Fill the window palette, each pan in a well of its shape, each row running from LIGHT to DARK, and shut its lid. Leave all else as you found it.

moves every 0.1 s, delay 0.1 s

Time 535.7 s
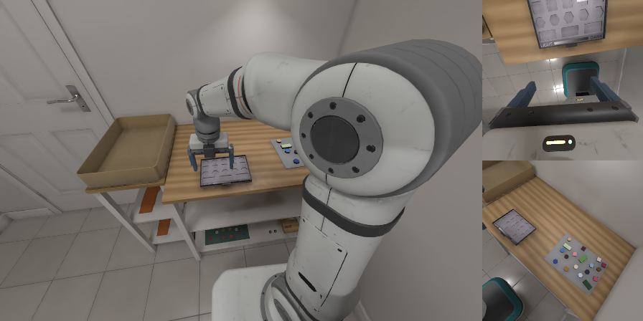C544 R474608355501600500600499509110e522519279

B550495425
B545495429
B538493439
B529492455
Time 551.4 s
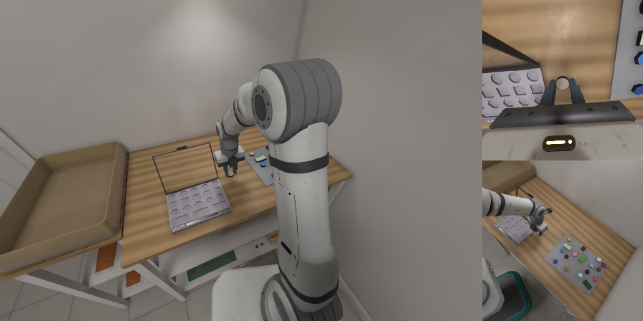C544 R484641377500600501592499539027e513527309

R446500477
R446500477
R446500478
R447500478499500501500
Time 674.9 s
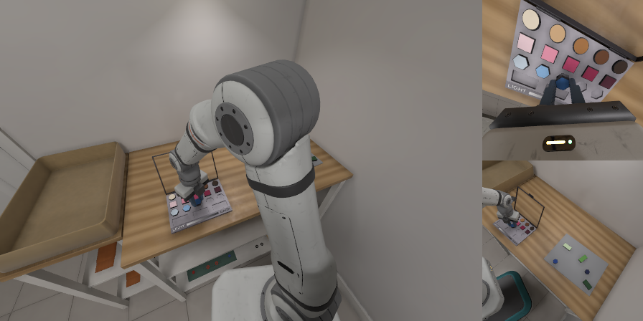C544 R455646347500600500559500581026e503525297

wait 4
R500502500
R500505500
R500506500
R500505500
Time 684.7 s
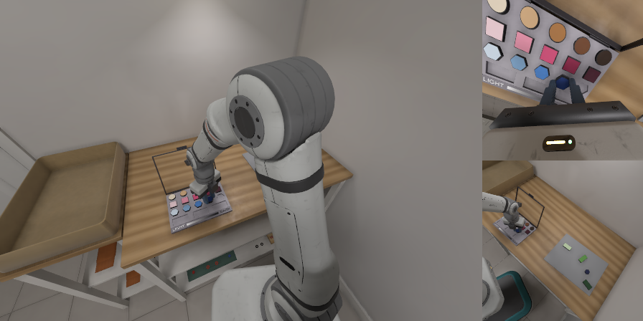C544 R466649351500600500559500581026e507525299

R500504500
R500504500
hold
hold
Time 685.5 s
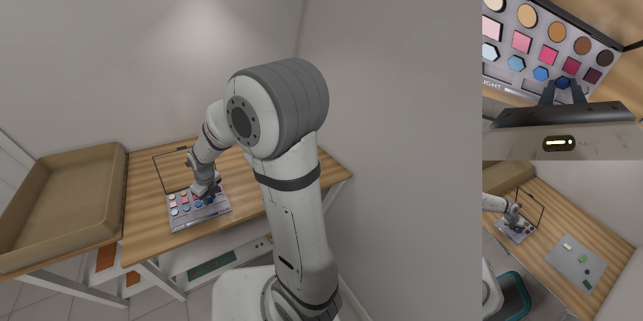C544 R466650351500600500559500581032e506525300

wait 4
R500493500
R502485501
R511477507500501500500
R522476514500502500504
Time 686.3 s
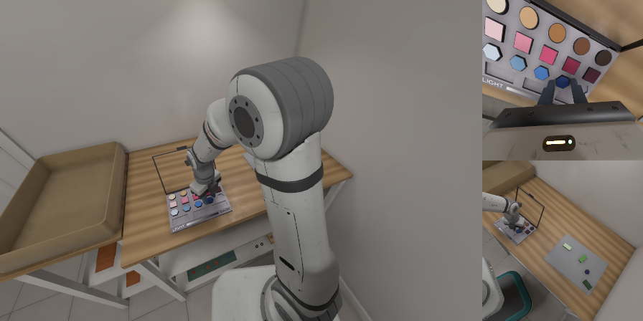C544 R466648351500600500559500581032e508525298

R534480523500503500500
R542487528500503500500
R546493532500504499500
R547497532500504499500
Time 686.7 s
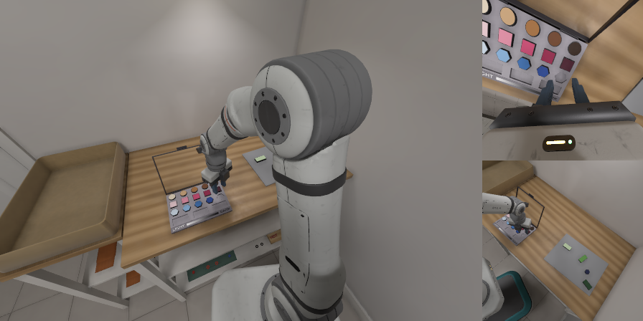C544 R478640359499600500562500579036e515523297

R548500532500505499500
R548500533500505500500
R548500533501506500500
R548500532501506499500
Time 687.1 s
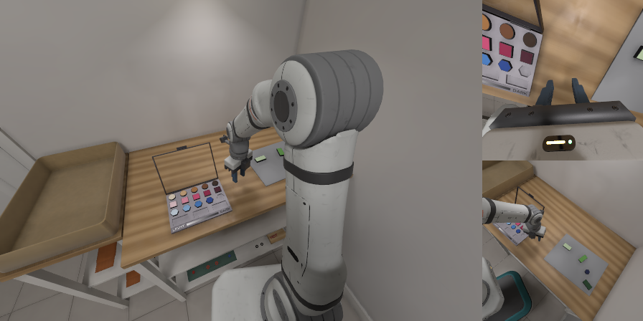C544 R498639372499600499567501574036e520524302

R548501532500506499500
R548500533500506499500
R548500532500506499500
R547500532501506499500
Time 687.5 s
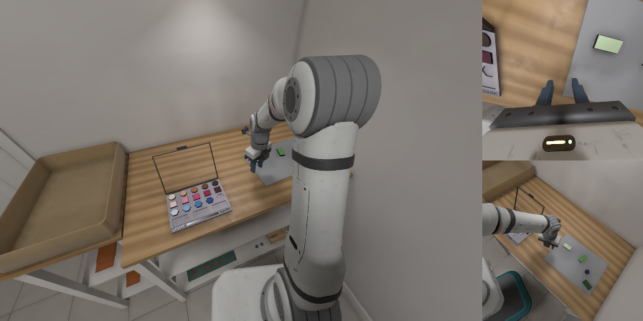C544 R517639385499600499573501568036e526526310

R547500532501506500500
R548500532500506500500
R548500532500506499500
R547500532500505499500
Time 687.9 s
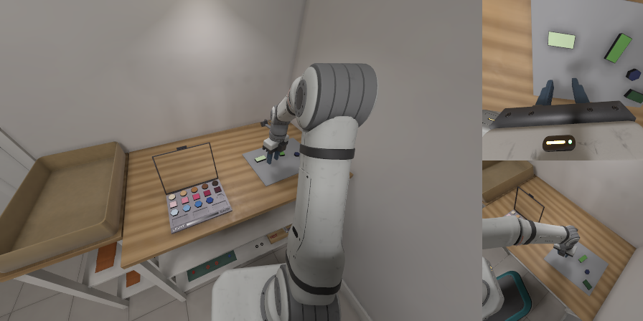C544 R536638398499600500579501562036e533531319

R547501532501505499500
R547501531501505500500
R544504530500504500500
R541508527500503500500
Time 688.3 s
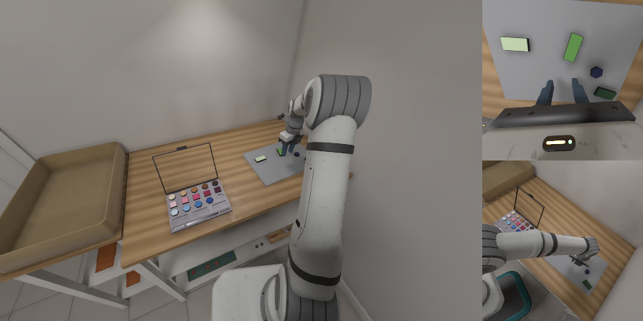C544 R556639411500600500583500556036e541538329

R532512522
R524514516501501499500
R513513509
R506510504
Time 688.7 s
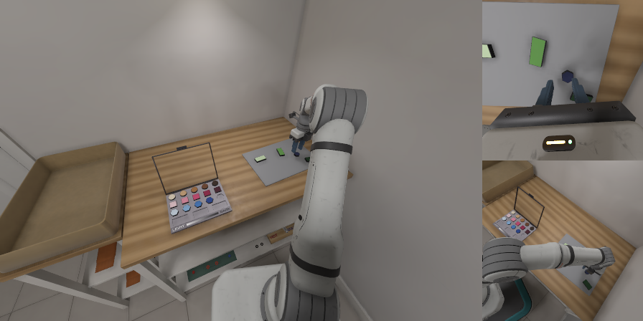C544 R569643420499600499584501554036e548547338

R501505501
R500502500
hold
hold
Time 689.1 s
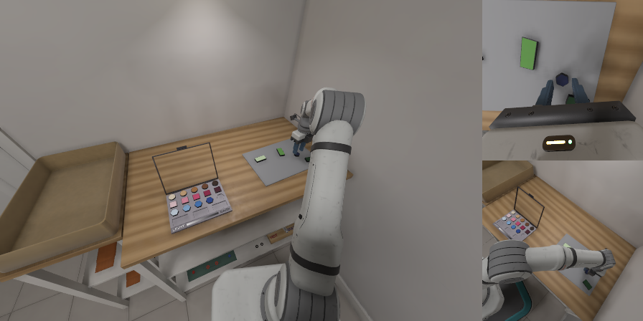C544 R571646421500600500585500553036e549549339

hold
R499504499
R499508499
R499509499
R500507500
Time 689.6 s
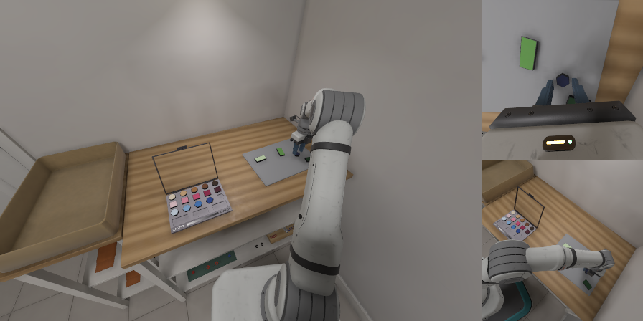C544 R571648421500600500585500553036e549549340

R500505500
hold
hold
R500500500500500500487
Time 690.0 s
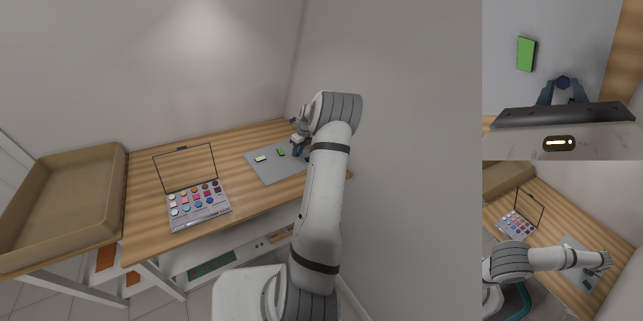C544 R571650421500600500584500553036e550550340

hold
hold
hold
hold
hold
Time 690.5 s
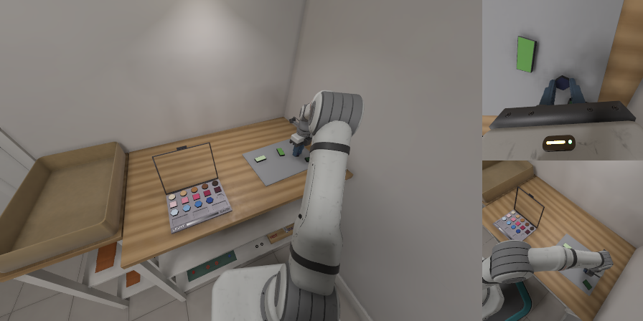C544 R571650421500600500584500553027e550550341

R500499499500500500495
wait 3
R500493500
R499485499
R491476494
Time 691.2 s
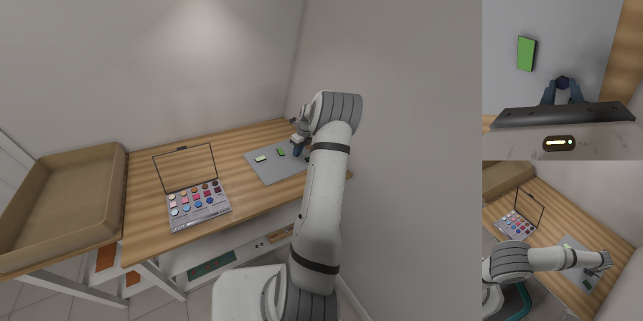C544 R571649421500600500584500553026e549549340

R482472488500499500500
R468477478500497500500
R459485471500496500500
R453493467499495500500
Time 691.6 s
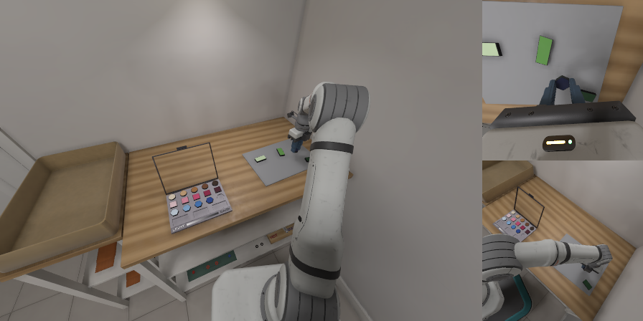C544 R564639416500600500584500555026e545542333

R453497467499495500500
R453500467499495501500
R453500467500494501500
R453500467500493501500
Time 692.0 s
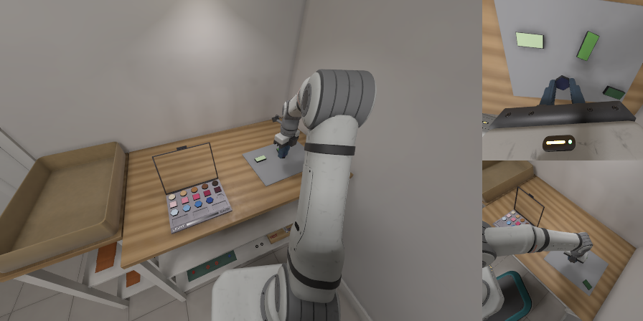C544 R545638403501600500580500561026e536533323

R453500467500493500500
R453500467499494500500
R453500466499494500500
R453501467500493501500
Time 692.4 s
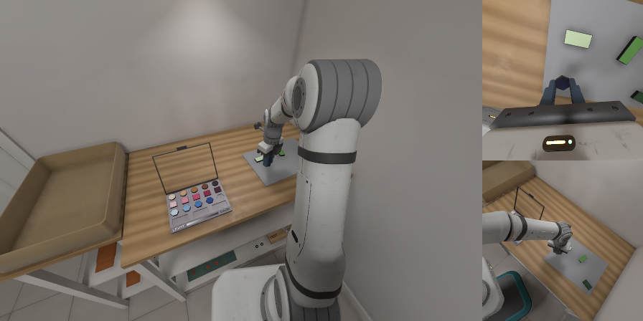C544 R526638390501600500573499568026e529527313

R452501467500493501500
R452500467499494501500
R453500467499494501500
R453501467500494501500
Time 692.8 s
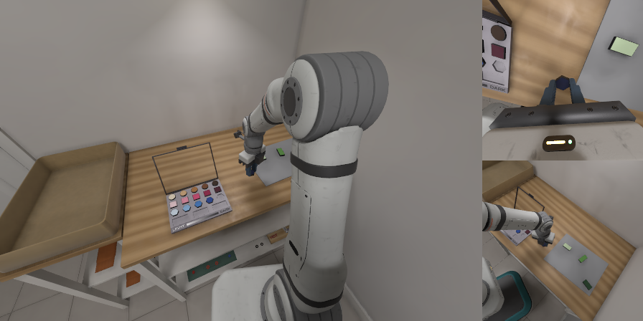C544 R506638376501600500567499574026e523524304

R453502467500495500500
R455505469500496500500
R459508472499497501500
R467512478499497501500
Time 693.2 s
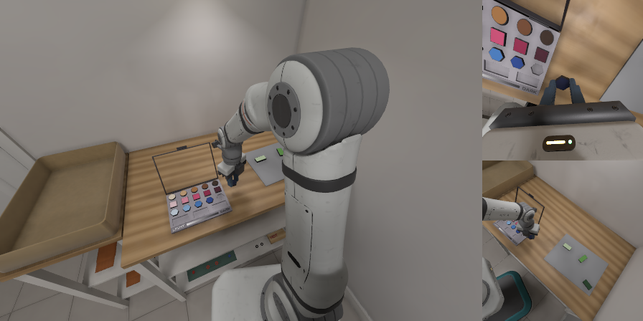C544 R487639363501600501561499579026e518522297

R476515483
R486514491
R494510496
R498505499
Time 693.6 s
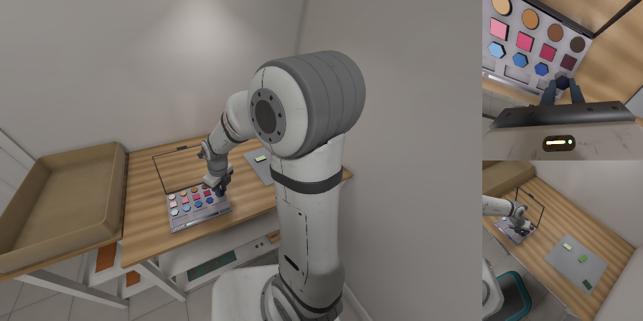C544 R477645356500600500559500581026e513523298

R500502500
hold
hold
R500500500
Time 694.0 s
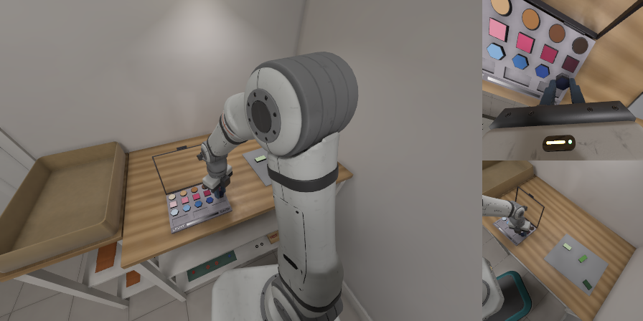C544 R477646356500600500559500581026e512524299

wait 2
R500502499
R500505499
R500506499
R500505500
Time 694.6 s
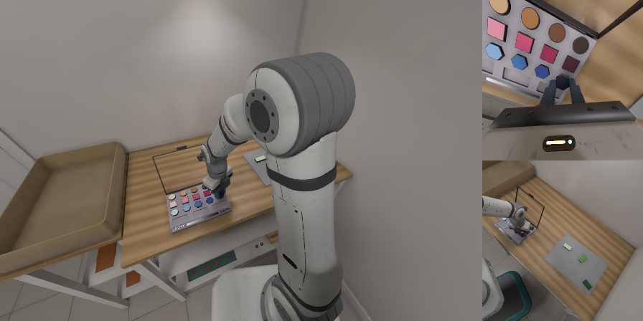C544 R476648355500600500559500581026e512524299

R500505500
R500505500
R500504500
R500503500
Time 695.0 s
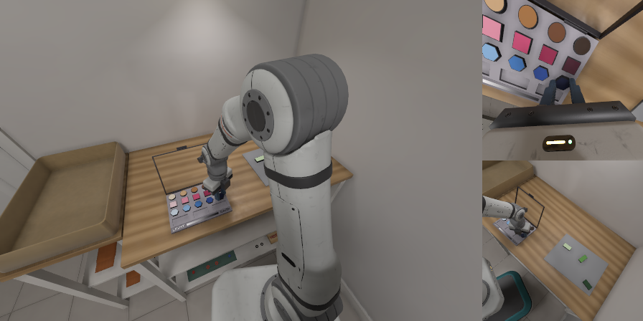C544 R476650355500600500559500581026e511524300

hold
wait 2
R500500500500500500510
R500500500500500500506
hold
